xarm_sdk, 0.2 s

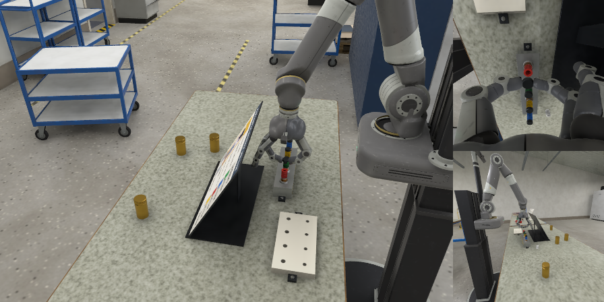R 382 84 125, 0 0 -100, 100 0 0, 17, tips 0 -23 157, 30 95 176, 0 18 160, -30 96 176. Base. Camera 232 1167 854, 26 -80 -54, -95 -30 -2
arm.set_servo_cartesian([382.3, 84.5, 125.5, -179.9, 0.0, 90.2])
arm.set_gripper_position(94)
arm.move_thumb(0.0, -22.5, 157.2)
arm.move_index(30.3, 95.0, 175.8)
arm.move_middle(0.0, 17.6, 159.5)
arm.move_ring(-30.3, 95.6, 175.7)
base.move(0.0, 0.0, 0.0)

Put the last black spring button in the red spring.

arm.set_servo_cartesian([381.7, 83.8, 123.4, -180.0, 0.1, 90.1])
arm.set_gripper_position(12)
arm.move_thumb(0.0, -18.3, 155.3)
arm.move_index(30.3, 94.7, 175.9)
arm.move_middle(0.0, 11.1, 156.6)
